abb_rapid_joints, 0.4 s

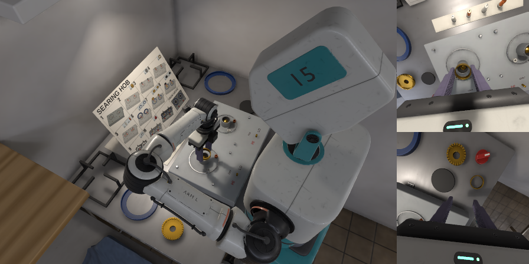R joints 107 94 -111 130 -93 87 101, 302 -386 78, 0 1 -100, -90 -43 -1, 61. L joints 106 12 -104 104 -77 76 -90, 374 -7 110, 0 0 -100, 2 -100 0, 47. Torso joints 384. Base. Camera 53 452 1032, 35 -46 -81, -80 -60 -1
T_ROB_R: MoveAbsJ [106.8,94.2,-111.1,130.5,-93.3,86.9,101.0], vmax, fine, tool0;
T_ROB_R: g_MoveTo 60.8;
T_ROB_L: MoveAbsJ [105.5,11.6,-104.2,103.6,-77.3,76.3,-90.3], vmax, fine, tool0;
T_ROB_L: g_MoveTo 47.2;
Set_torso [384.2];
Set_base [0.0,0.0,0.0];

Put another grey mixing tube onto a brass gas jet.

T_ROB_R: MoveAbsJ [109.3,102.2,-116.9,124.2,-98.0,85.6,88.8], vmax, fine, tool0;
T_ROB_L: MoveAbsJ [105.6,11.5,-104.1,103.5,-77.3,76.4,-90.4], vmax, fine, tool0;
T_ROB_L: g_MoveTo 37.5;
Set_base [-0.1,0.0,0.0];
